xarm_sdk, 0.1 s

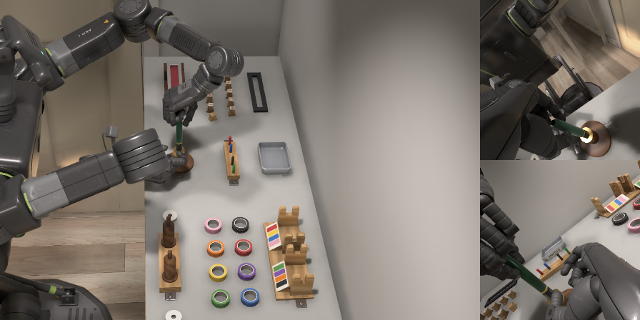R 430 120 77, 50 82 -26, 85 -52 0, 15, tips 17 26 106, 18 68 108, 6 44 74, -10 40 66, -21 39 60. L 443 150 146, 0 0 -100, 100 0 0, 7, tips 15 -30 124, 16 -61 126, 7 -43 74, -10 -40 66, -21 -39 59. Base. Camera 407 -1275 1343, 10 73 -68, 99 -8 6
right.set_servo_cartesian([430.0, 120.2, 76.7, -179.4, -74.9, 58.1])
right.set_gripper_position(129)
right.move_thumb(17.2, 26.3, 106.5)
right.move_index(17.6, 68.1, 107.5)
right.move_middle(6.2, 43.6, 74.3)
right.move_ring(-9.6, 39.7, 66.0)
right.move_little(-21.3, 38.6, 59.6)
left.set_servo_cartesian([442.7, 150.1, 145.7, -179.7, 0.2, 89.9])
left.set_gripper_position(58)
left.move_thumb(14.9, -30.3, 124.1)
left.move_index(15.8, -60.6, 125.8)
left.move_middle(6.7, -43.2, 74.1)
left.move_ring(-10.0, -39.9, 66.2)
left.move_little(-21.4, -39.4, 59.1)
base.move(0.0, 0.0, 0.0)

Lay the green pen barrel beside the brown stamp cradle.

right.set_servo_cartesian([430.4, 120.5, 76.8, -179.4, -74.9, 58.1])
right.set_gripper_position(125)
right.move_thumb(17.2, 26.2, 106.5)
right.move_index(16.9, 68.0, 107.6)
right.move_middle(6.2, 44.0, 74.6)
right.move_ring(-9.7, 39.7, 66.1)
right.move_little(-20.8, 39.1, 59.3)
left.set_servo_cartesian([443.6, 150.7, 146.6, -179.8, 0.0, 89.5])
left.set_gripper_position(11)
left.move_thumb(14.8, -32.9, 124.2)
left.move_index(15.9, -56.0, 125.8)
left.move_middle(6.6, -43.3, 73.6)
left.move_ring(-10.0, -39.9, 65.9)
left.move_little(-21.2, -39.4, 59.2)
base.move(0.0, 0.1, 0.0)
